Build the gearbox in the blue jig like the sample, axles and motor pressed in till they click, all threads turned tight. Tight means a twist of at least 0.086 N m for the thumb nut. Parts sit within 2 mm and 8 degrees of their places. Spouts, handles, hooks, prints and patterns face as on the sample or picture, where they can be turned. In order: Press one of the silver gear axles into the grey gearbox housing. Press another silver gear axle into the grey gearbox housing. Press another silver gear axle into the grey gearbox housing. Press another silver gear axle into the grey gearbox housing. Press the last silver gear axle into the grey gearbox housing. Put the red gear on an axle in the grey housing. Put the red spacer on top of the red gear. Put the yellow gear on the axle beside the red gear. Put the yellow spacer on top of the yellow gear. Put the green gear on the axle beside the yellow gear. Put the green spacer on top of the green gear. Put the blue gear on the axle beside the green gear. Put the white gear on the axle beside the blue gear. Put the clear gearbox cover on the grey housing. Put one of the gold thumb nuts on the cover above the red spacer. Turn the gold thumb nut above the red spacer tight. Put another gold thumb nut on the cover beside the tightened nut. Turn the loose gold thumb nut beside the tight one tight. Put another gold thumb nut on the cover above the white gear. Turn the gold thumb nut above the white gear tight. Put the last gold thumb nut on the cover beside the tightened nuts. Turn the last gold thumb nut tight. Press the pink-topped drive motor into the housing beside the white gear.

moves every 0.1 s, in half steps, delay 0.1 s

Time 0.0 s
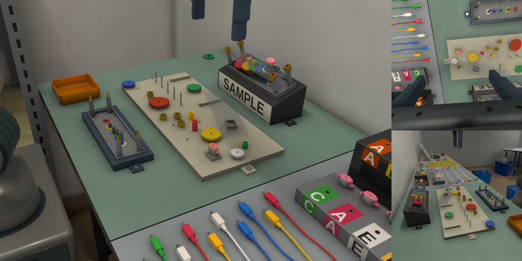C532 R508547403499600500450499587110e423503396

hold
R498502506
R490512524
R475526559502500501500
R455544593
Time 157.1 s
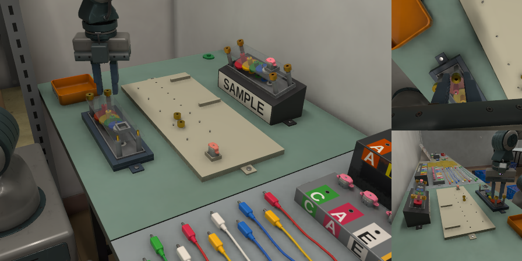C532 R451598446499600500600501507022e389503396

R500498500500450500500
R500496500500404500500
R500496500500380500500
R500498500500376500500
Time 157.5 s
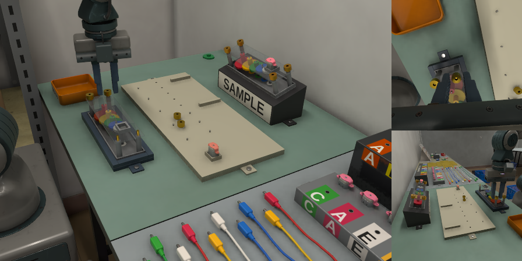C532 R451598446499600500592501540022e390503395

R500500500500374500500
R500500500500374500500
R498500499500376500500
R498500499500376500500
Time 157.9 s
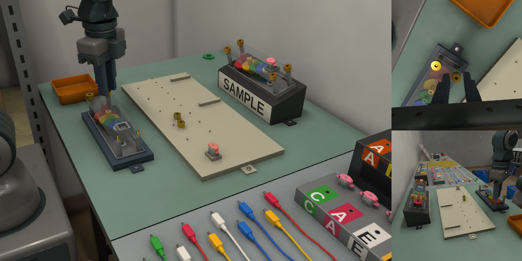C532 R451597446499600500526500597022e392503392

R500500500500374500500
R502500501500374500500
R500500500500374500500
R500500500500376500500
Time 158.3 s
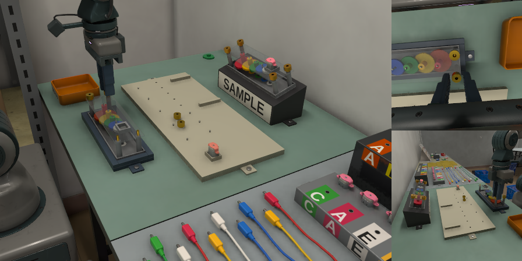C532 R451597446499600500441499580022e394502390

R500500500500376500500
R500500500500374500500
R501500498500374500500
R501500498500374500500
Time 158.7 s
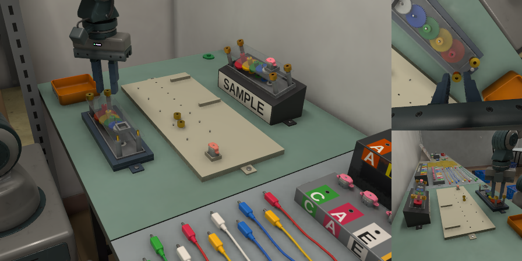C532 R451597446499600500400499504022e396502389

R500500500500376500500
R500500500501376498500
R500502500501374498500
R500502500500374500500
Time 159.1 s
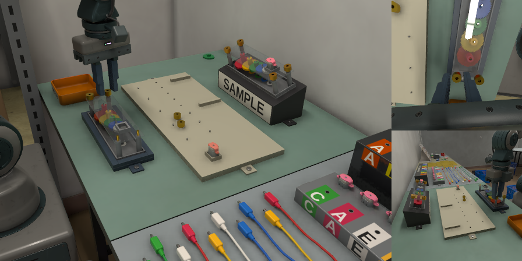C532 R451597446499600500434499425022e398502387

R500502500500374500500
R500500500500384500500
R500500500500424500500
R500500500500470500492
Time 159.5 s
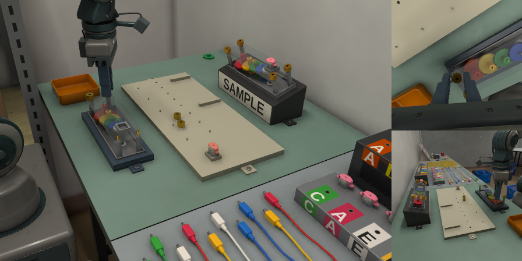C532 R451598446499600500517500401022e400502385

hold
R500500500500500500493
hold
R500500500500510500493
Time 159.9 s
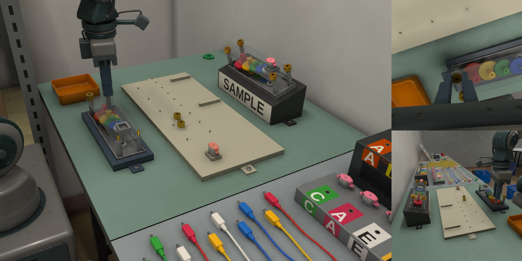C532 R451598446499600500530500405016e400502385

R500500500500550500500
R500500500500596500500
R500500500500620500500
R500500500500624500500
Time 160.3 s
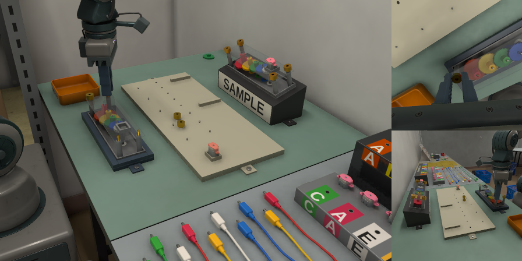C532 R451598446499600500496500400016e399502386

R500500500500626500500
R500500500500626500500
R500500500500626500500
R500500500500624500500
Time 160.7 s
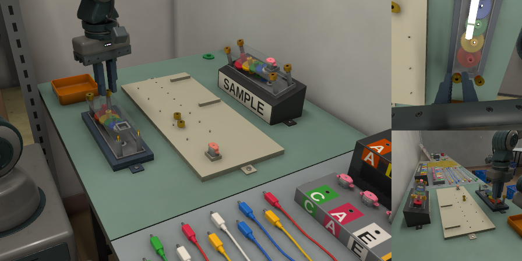C532 R451598446499600500419499441016e398502387

R499500502500624500500
R499500502500626500500
R499500502500626500500
R500500500500626500500
